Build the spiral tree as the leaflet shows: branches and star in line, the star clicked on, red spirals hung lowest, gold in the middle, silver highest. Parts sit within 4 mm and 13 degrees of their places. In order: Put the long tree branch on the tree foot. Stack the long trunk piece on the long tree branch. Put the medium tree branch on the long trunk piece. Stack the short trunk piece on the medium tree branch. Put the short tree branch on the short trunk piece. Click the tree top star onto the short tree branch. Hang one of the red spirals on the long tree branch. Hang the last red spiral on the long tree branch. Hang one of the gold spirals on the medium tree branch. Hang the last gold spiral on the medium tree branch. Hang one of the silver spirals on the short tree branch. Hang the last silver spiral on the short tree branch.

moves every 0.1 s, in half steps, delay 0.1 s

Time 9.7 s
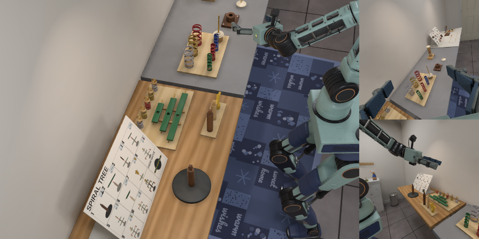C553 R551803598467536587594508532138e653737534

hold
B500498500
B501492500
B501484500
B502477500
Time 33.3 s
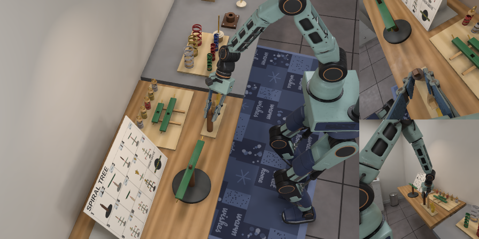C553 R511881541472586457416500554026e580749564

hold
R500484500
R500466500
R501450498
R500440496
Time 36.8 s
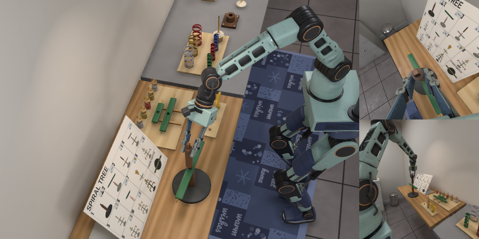C553 R488843474471586458418501558026e585749530

R500512500
hold
hold
R500512500
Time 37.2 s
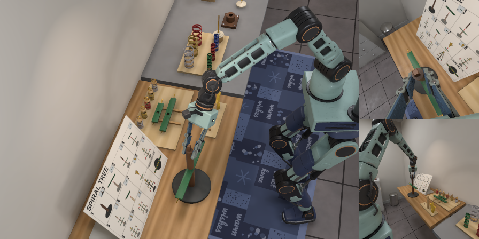C553 R488845474471586458418501558026e585750530

R500522500
R500516500
R500504500
hold
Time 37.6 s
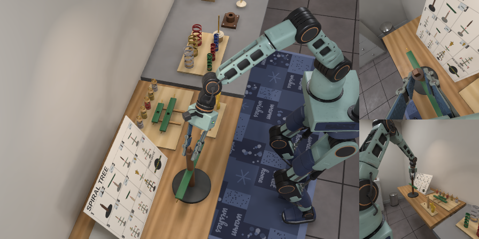C553 R488848474471586457418501557026e584750530

hold
R500504500500500500510
R500504500500500500509
hold
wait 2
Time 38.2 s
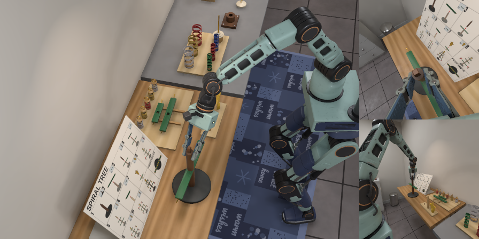C553 R488848474470585457418500557026e584750530

hold
hold
hold
R502490505
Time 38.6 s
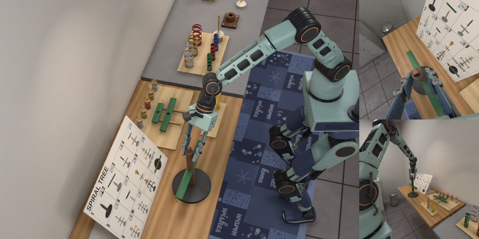C553 R488848474471586457418501557035e584750530

R508476512
R514464518
R515458523
R514454536
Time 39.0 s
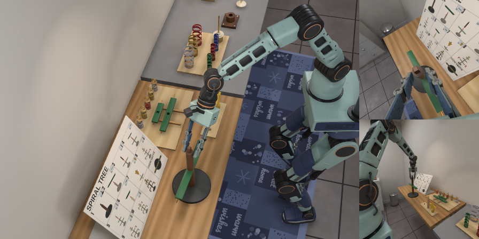C553 R490842477471586457418501558035e588747533

R514450557503498499500
R505462579503494499500
R493486598501490498500
R480512606501490498500
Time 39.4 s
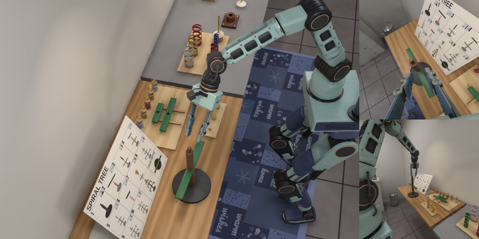C553 R492833491472586457417500555035e592743540

R473530606503488499500
R469542600503488499500
R467548595503488499500
R465554594503488499500
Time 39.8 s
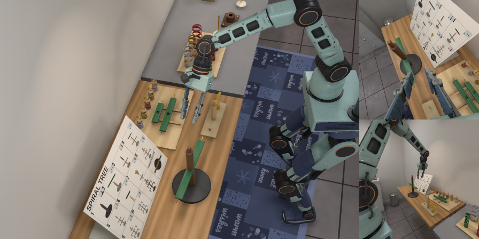C553 R487840514476587456412500548035e583747547

R464558591503490499500
R464564591503490499500
R464566585503490499500
R463568584504490500500
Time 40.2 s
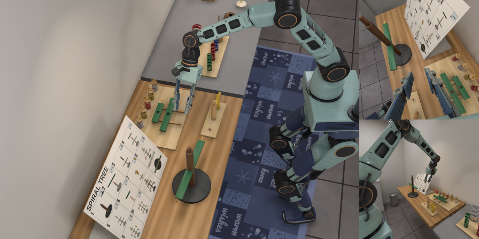C553 R479854534482588455408501540035e569757554

R463570582504488501500
R465572579502488501500
R464574576502490501500
R465578572502492501500
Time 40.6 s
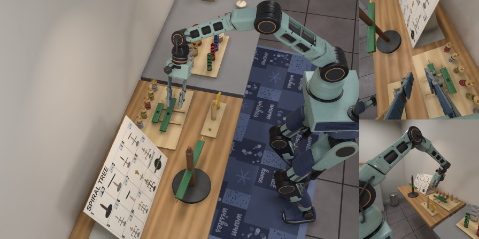C553 R471869552486589456405501531035e556772563

R470576561502494501500
R477568547502496501500
R484556530
R492534514501500503500
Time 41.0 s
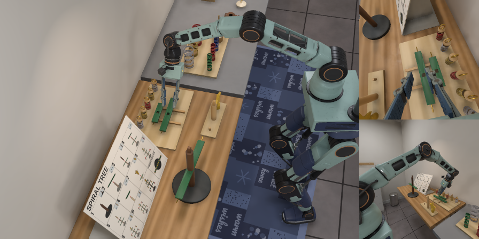C553 R465885564489589456403501526035e548787570

hold
hold
hold
R500500500
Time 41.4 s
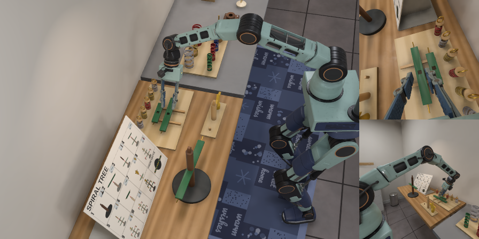C553 R465888565488589456403500526035e548788570

R500508500
R500520500
R498532499
R497540501
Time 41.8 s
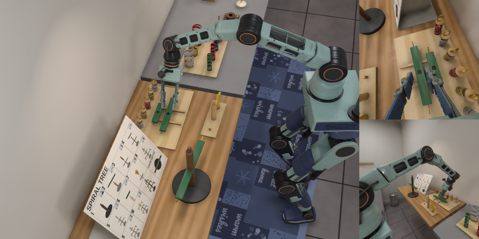C553 R464891565488589456403500526035e547790570

R500540500
R500534500
R502522501
R500508500
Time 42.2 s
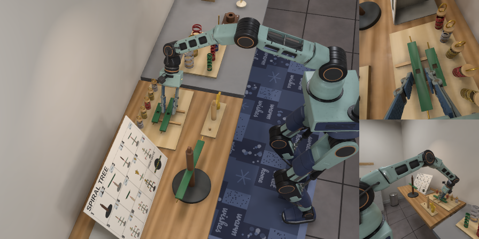C553 R464899565488589456403500526035e545794571

hold
R500500500
hold
R500500500500498500465
R500500500
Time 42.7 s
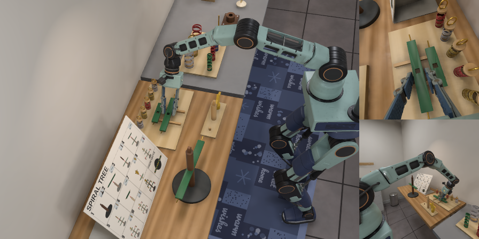C553 R464899565488589456403500526035e545795571

hold
hold
hold
hold
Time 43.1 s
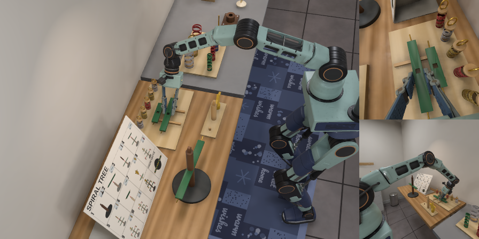C553 R464899565488589456403500525027e545795571

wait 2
R500484500
R501464498
R503440493
R507426483
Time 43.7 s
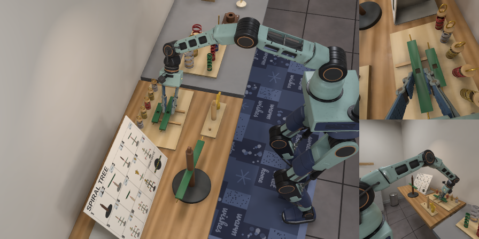C553 R465894565488589456403500526027e547790570

R511408468500502500500
R519402452
R523402440501502498500e541426467
R526408433
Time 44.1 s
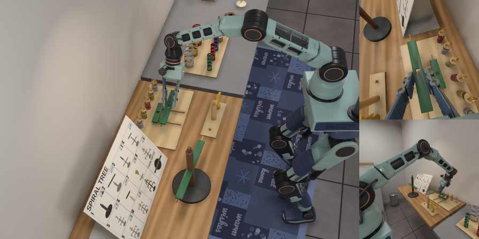C553 R468874557487589456404499527027e555774563

R529414427499502497500
R530418424
R530420419500502500500
R530424419500502500500
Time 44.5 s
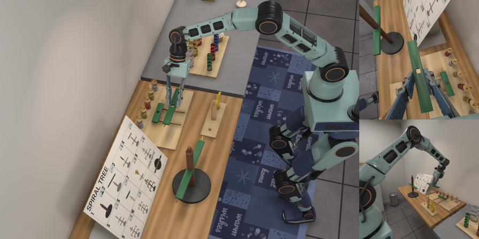C553 R474855540487589457404500529027e566760554

R533428416
R535430411499502497500
R536434409
R535438406498502499500
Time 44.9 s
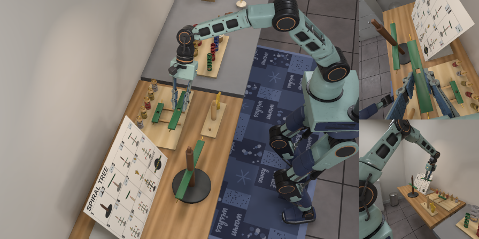C553 R481839522486589457405500531027e576752547

R535440404
R537448405500502500500
R540454399
R538464397500502500500
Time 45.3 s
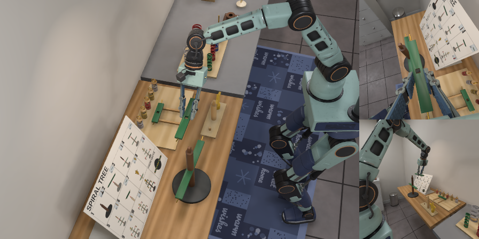C553 R489827500485589457405500533027e586746540

R536484402498502499500
R534508413
R523528442
R510536474
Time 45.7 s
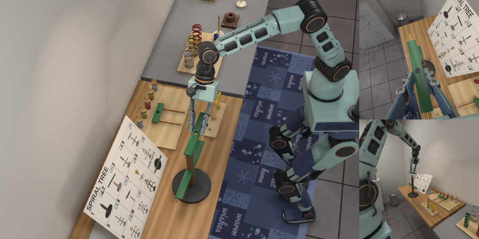C553 R497825480485589457406500533027e590746535

R502524494
R500508500
hold
hold
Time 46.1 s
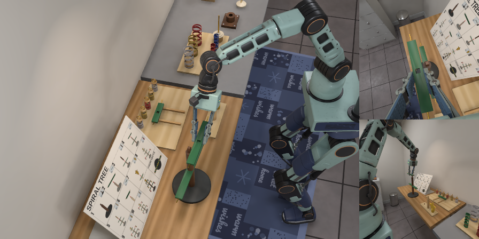C553 R498830478485589457406500533027e589746535

R500500500
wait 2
R486502497
R471502493
R462506492500502500500
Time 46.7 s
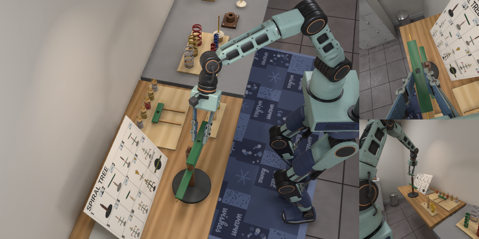C553 R496830478485589457406500533027e587748534

R462508492
R474512494
R488518497499500502500
R498518499
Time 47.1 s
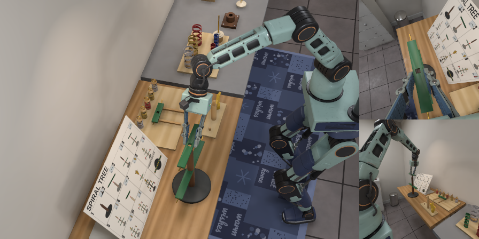C553 R489832476485589457406500534027e582751532

R500516500
hold
hold
hold
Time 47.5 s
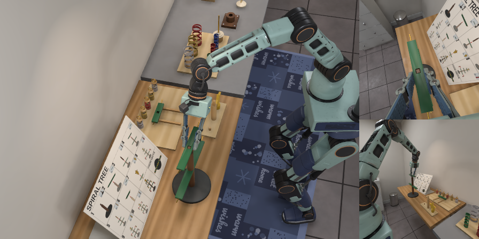C553 R489835476484589457406500534027e581752532

R500510500
R500522500
R500526500
R500524500
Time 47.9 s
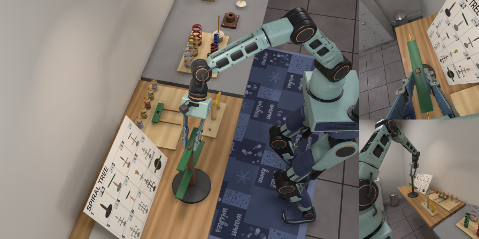C553 R489838476484589457406500534027e581752531

R500514500
hold
R500504500
hold
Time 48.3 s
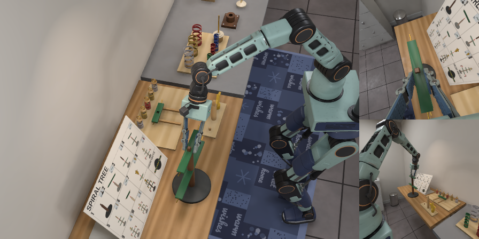C553 R489840476484589457406500534027e580752531

R500504500502500501514
hold
hold
hold
R500496500
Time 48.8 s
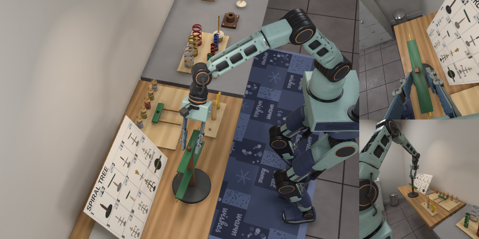C553 R489841476484589457406499534041e580752531

R500482500
R500464500
R501448503
R505440510
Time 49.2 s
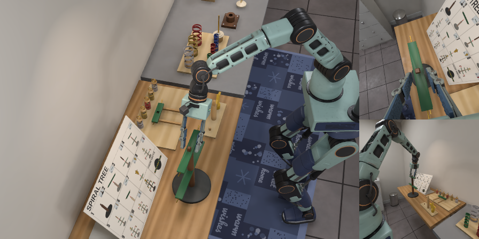C553 R489835476484589457406499534041e582751532

R513436537498502499500
R522440569498504499500
R531462592498506499500
R537488603498506499500
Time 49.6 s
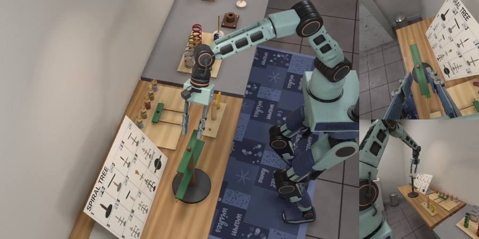C553 R492822487483588457407499536041e590745539

R536510605498506499500
R536522605500506500500
R537532603500506500500
R537538603500508500500
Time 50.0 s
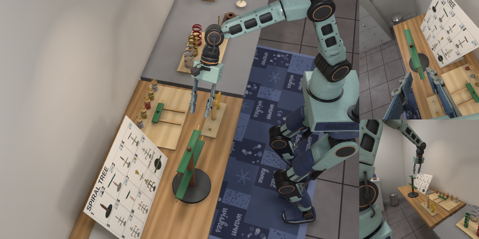C553 R501825510480588456409499541041e600739548

R536544600498508499500
R535548596498506499500
R533554597500506500500
R532556594500508500500
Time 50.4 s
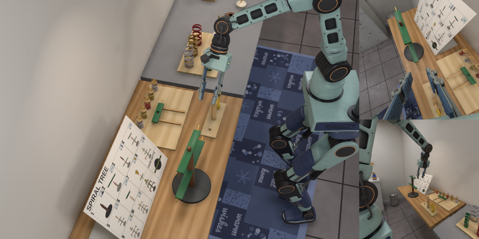C553 R509835532477587456411500546041e605738553

R532562592500508500500
R531566585500506500500
R528572582500506500500
R527580579500508500500
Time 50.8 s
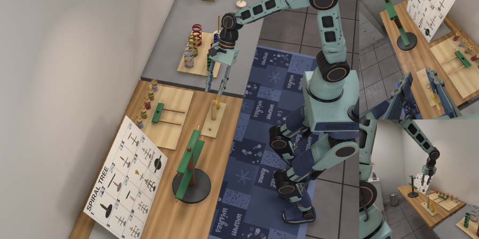C553 R516849551474586456414500551041e601739557

R524580565500506500500
R519580550501504498500
R512568530
R505550515500502500500
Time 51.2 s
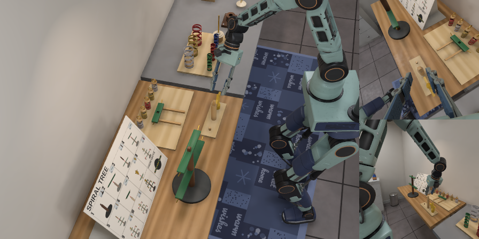C553 R521866564472586456416500554041e590743562

R502526505
hold
hold
hold
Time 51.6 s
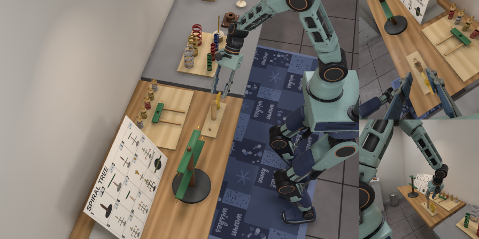C553 R521871565472585456416500554041e588744563

R495512491
R490524483
R486534475
R484538474
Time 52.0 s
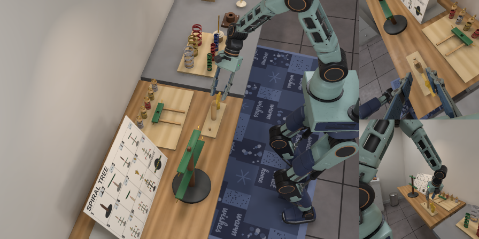C553 R519874563472585456416500555041e584746563

R485538477
R487534480
R488528482
R492520486
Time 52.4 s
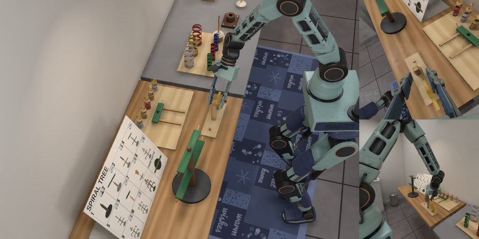C553 R516882558472586456416500554041e578750563

R497510492
R499504497
hold
hold
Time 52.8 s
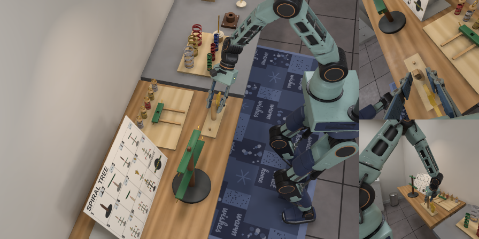C553 R515884556472586457416500554041e577751563

R500498500500500500460
hold
R500500500
hold
hold
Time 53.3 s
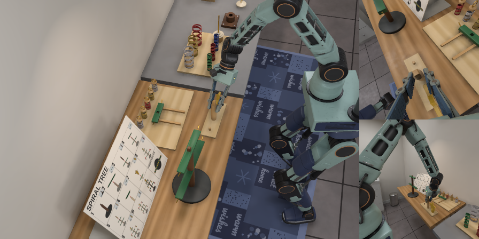C553 R515884556472586457416500554023e577751562

hold
hold
hold
R500484500
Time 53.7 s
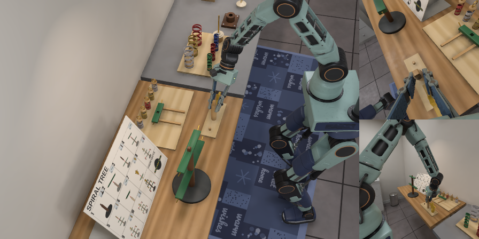C553 R515884557472586456416500554022e577751562

R500466500
R500452500
R499442497
R495422490503500499500
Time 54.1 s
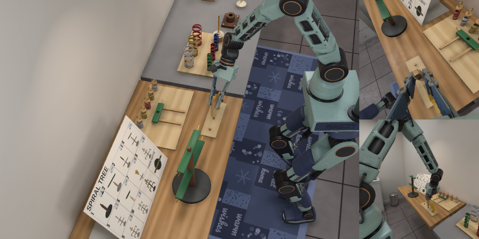C553 R515875556472586457416500555022e584746560

R493404480503500497500
R489396468506500496500
R482396459507500494500
R478400446507500494500
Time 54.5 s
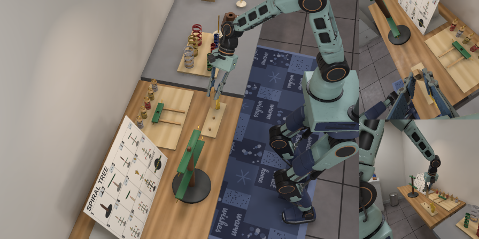C553 R513853550474588461416500555022e599739555

R477404439504502495500
R475408432503502497500
R470414428
R468422423501500498500
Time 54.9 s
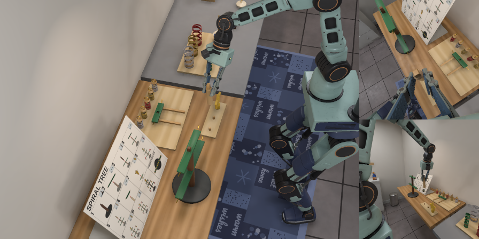C553 R507832536476590464417500556022e605737552

R466426416
R467432414
R465432409497502503500
R464440406
